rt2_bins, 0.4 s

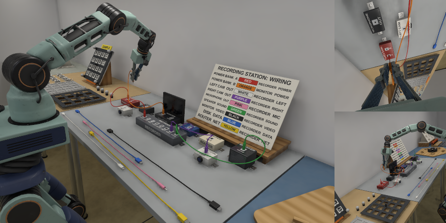R 644 358 196, -1 47 -88, -100 -1 1, 11. Base. Camera -103 -822 533, 61 70 -37, 76 -64 3

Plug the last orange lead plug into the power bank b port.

0 132 142 64 146 127 127 255 128 128 128
